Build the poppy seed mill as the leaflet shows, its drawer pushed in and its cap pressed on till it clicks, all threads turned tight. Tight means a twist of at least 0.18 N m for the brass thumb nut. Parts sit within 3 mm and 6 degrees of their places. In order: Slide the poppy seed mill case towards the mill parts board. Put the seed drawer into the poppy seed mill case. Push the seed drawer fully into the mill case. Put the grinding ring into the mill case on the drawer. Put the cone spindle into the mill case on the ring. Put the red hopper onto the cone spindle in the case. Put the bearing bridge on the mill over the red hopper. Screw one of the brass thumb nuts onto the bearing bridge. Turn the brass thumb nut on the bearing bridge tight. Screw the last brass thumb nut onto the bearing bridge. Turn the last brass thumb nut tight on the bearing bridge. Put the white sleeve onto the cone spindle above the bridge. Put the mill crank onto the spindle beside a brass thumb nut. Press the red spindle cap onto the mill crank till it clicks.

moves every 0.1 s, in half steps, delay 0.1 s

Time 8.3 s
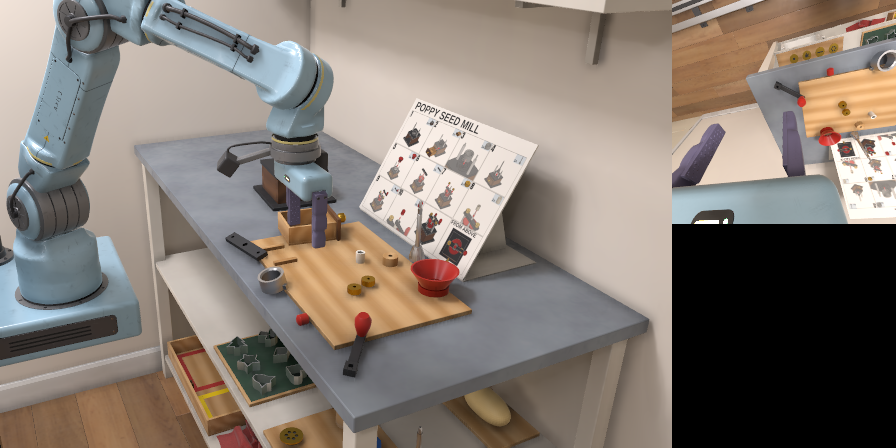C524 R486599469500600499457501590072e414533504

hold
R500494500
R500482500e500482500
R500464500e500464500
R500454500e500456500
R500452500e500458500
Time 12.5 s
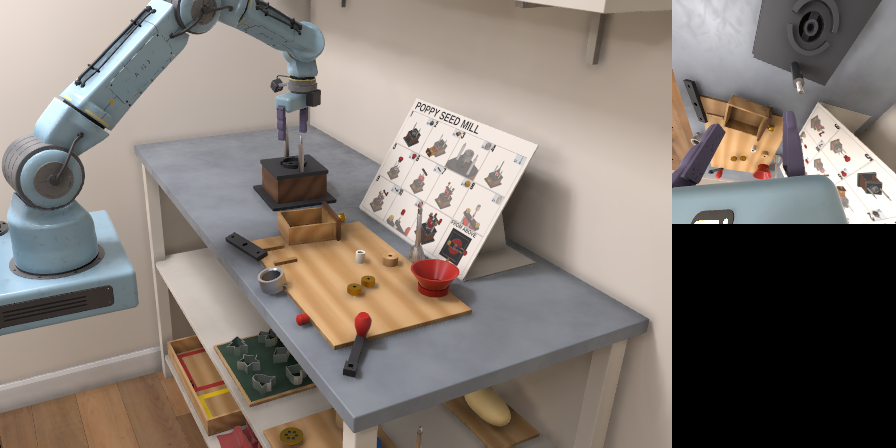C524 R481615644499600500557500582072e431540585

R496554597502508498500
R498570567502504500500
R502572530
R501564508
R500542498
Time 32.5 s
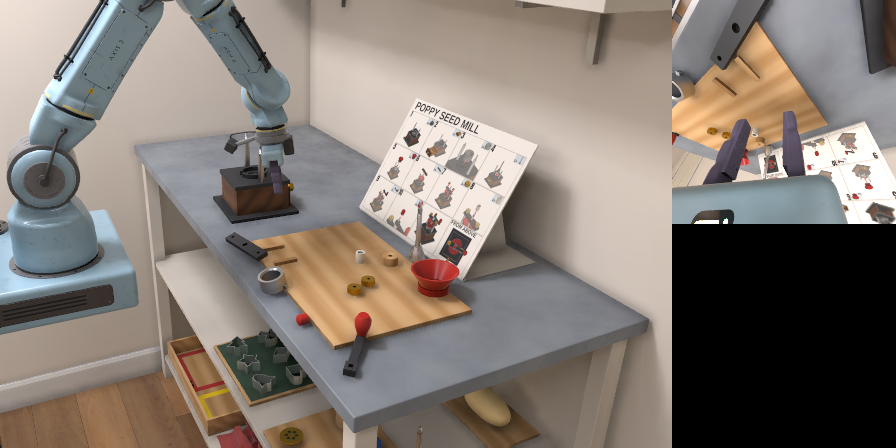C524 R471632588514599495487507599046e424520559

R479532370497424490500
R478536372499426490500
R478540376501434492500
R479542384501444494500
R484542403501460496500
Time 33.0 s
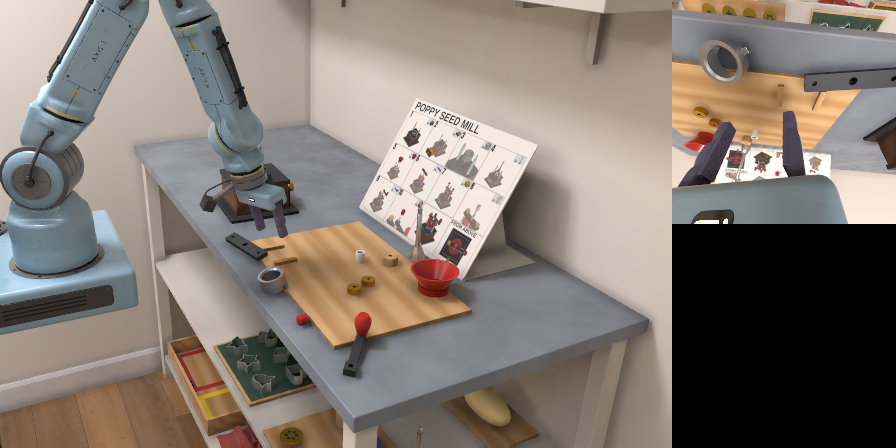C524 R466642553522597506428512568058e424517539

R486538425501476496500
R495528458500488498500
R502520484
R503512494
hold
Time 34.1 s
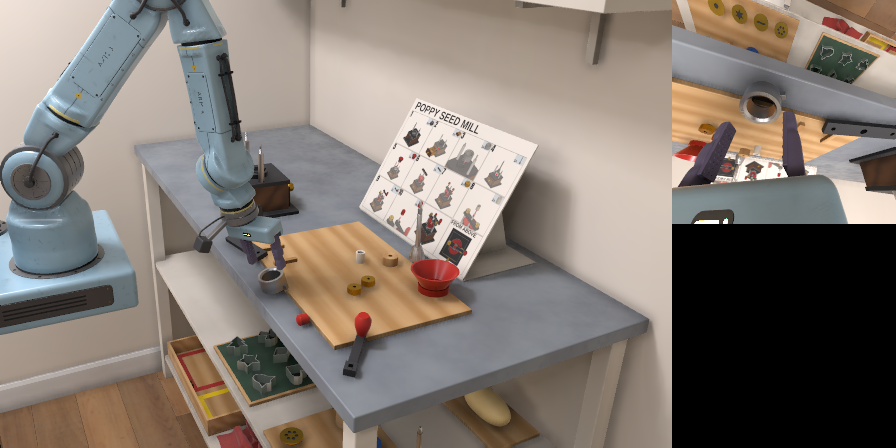C524 R464651539523597511418513555058e433523537

R510534501500500498500
R506528501
R504518499
R504508499
hold
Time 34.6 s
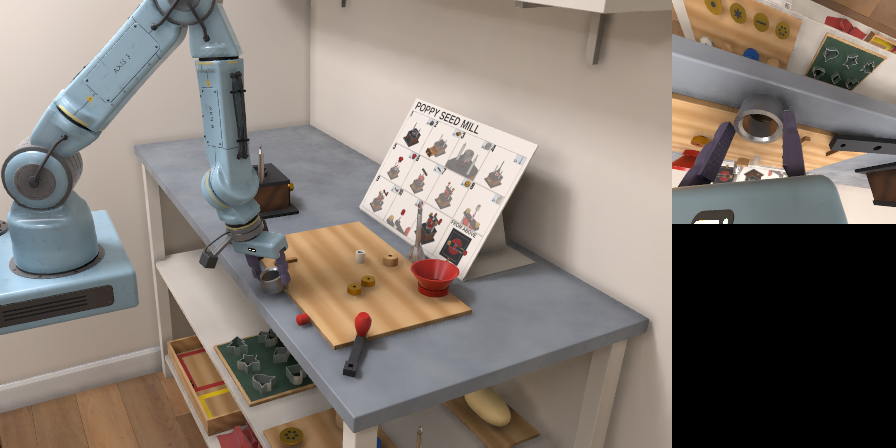C524 R466658539523597511418514555058e440530543

hold
R500498500500500500460
R500498500500500500460
R502500500500500500460
R500500500500500500460
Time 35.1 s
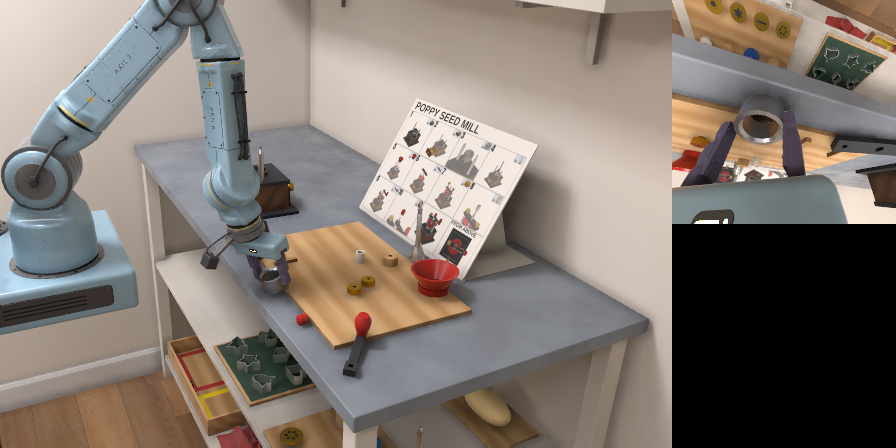C524 R467659539523597511418514555052e440530543

R500500500500500500490
R500500500500500500490
R500500500500500500490
hold
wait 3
R499488508
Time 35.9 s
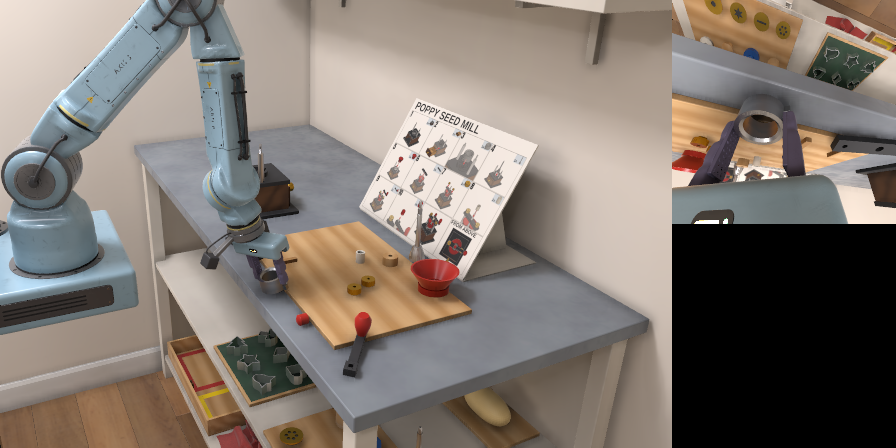C524 R467659539523597511418514555050e440530542

R498476518500498500500
R494462529498494500500
R491454541498492502500
R490452548500490502500
R493458543500490502500
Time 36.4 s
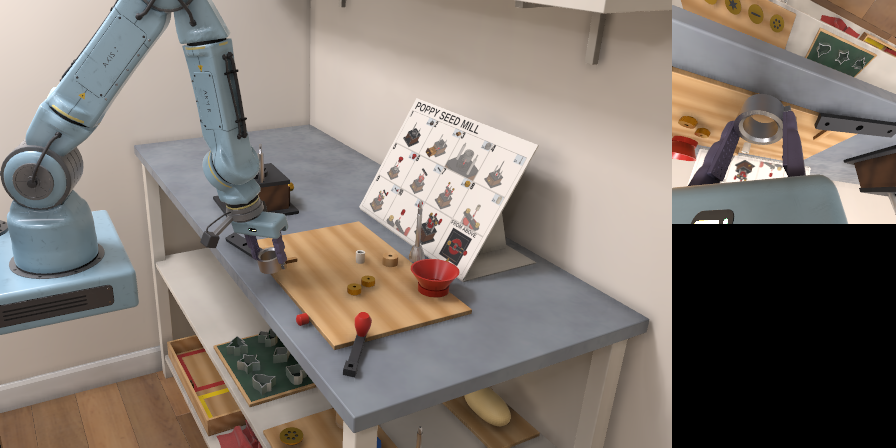C524 R465650547522597511415513551050e433523540

R495460539498490502500
R493462537498490502500
R493464539500488502500
R491464543500488502500e480488482
R488448564499482504500e470482504
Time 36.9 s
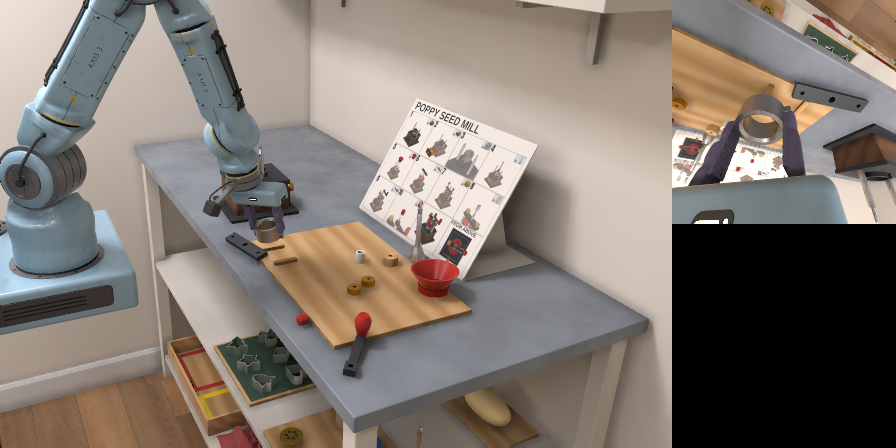C524 R463640557519598512410512542050e425518528

R483428591497472504500e465480507
R479420605495466507500e471484508
R479424607495466507500e482492514
R480426613495464505500
R478430614493462505500
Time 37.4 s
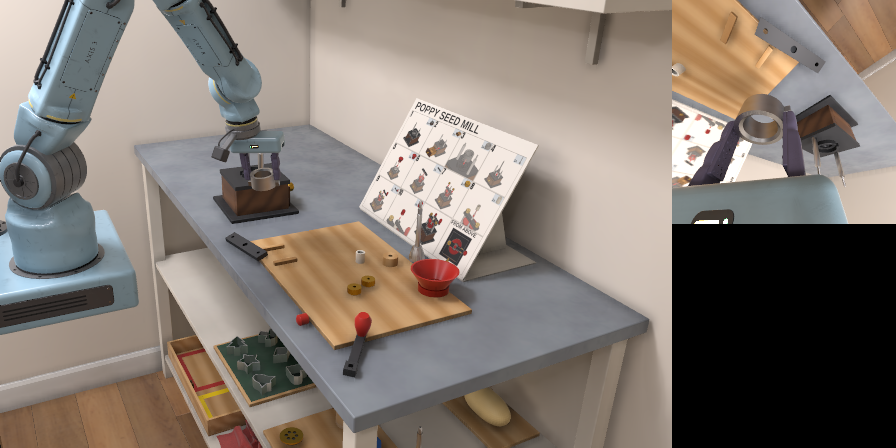C524 R458621583511599511402509516050e417514530

R478438616493464505500
R479446618493466505500
R477458624492466503500
R477474624494466503500
R479508620494468503500e557548582
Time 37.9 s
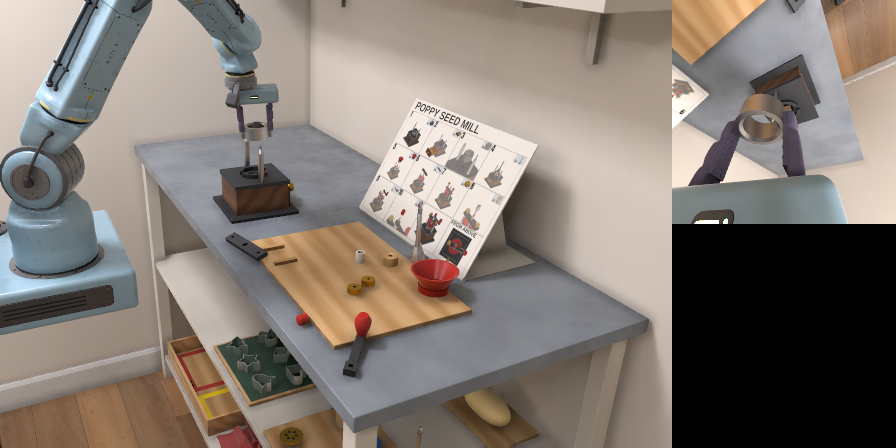C524 R451606615504600505402505482050e422516543

R481544607494472501500
R486576578494478501500
R490594548496482501500
R497588521500490500500
R501570504500496498500
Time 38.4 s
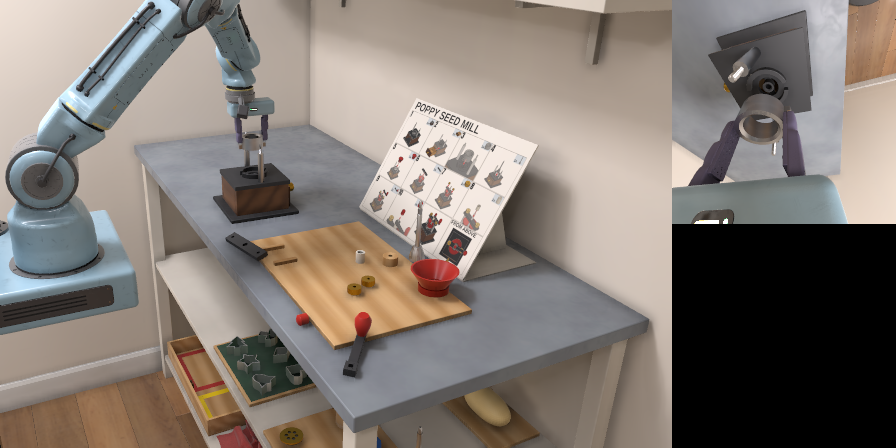C524 R447623637501600500408501460050e435531565

R500546498
R500526498
R502510498
R500502500
hold
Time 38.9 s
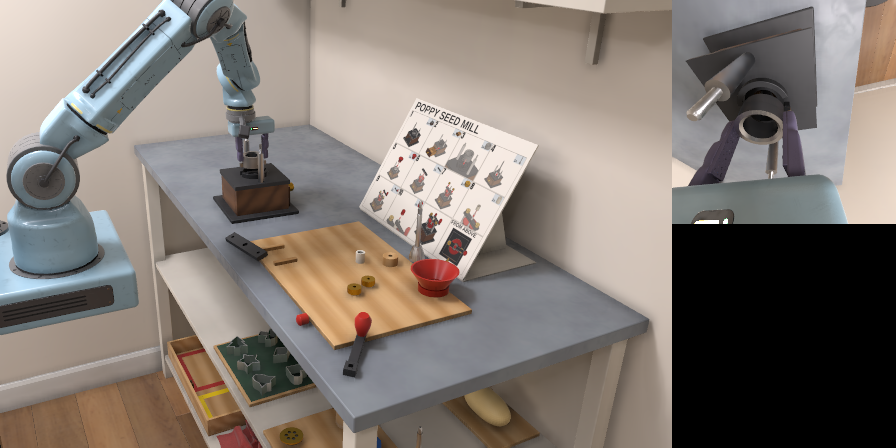C524 R447632637502600500409502459050e439536570

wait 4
R502504500
R504508499500500502500
R504514499
R502516498
R500516498
